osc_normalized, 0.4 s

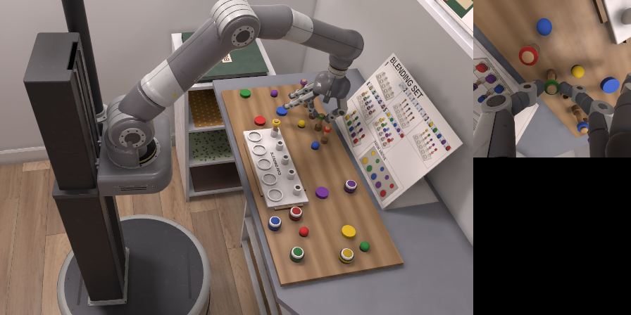R 667 169 84, -4 2 -100, -87 50 5, 22, tips 0 -24 175, 30 119 162, 0 21 178, -30 119 162. Base. Camera 179 -943 1098, 13 67 -73, 99 -12 7

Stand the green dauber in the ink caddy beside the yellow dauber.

[-0.001, -0.002, 0.050, 0.000, 0.000, 0.000, 0.92, 0.000, 0.022, -0.007, 0.000, -0.060, 0.051, 0.000, -0.029, -0.010, 0.000, -0.065, 0.049, 0.000, 0.000, 0.000]
